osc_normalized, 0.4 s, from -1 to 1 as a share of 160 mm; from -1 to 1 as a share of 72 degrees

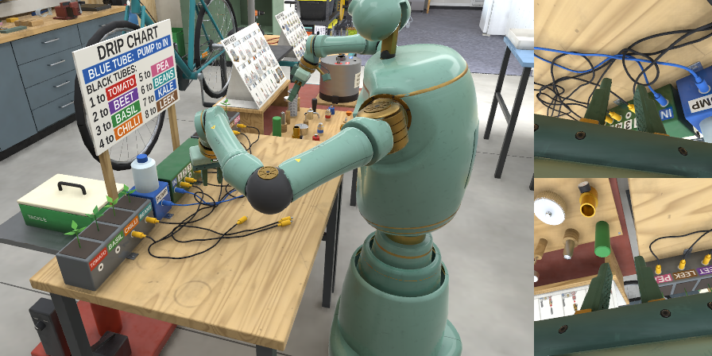R 456 -360 155, 42 1 -91, 0 100 1, 30. L 536 224 102, 21 -30 -93, 82 58 0, 30. Base. Camera 74 1173 692, 26 -83 -49, -96 -29 -2

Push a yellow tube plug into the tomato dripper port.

[0.000, 0.000, 0.000, 0.000, 0.000, 0.000, 0.46, -0.459, 0.189, -0.044, -0.032, -0.011, -0.565, 0.46, 0.000, 0.000, 0.000]
